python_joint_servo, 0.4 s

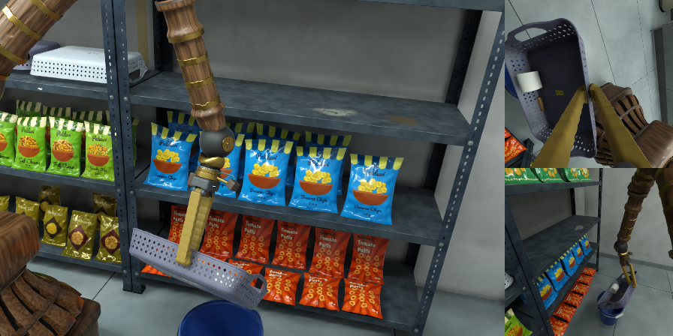R joints 63 39 124 -31 39 -110, 196 -572 647, -42 12 -90, -87 23 44, 2. Camera -716 -915 1365, 89 17 -42, 22 -97 6
arm.servo_j([1.100, 0.685, 2.166, -0.539, 0.679, -1.924])
arm.gripper.move(0.002)

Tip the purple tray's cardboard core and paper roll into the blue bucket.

arm.servo_j([1.128, 0.852, 2.098, -0.648, 0.719, -1.797])
arm.gripper.move(0.000)
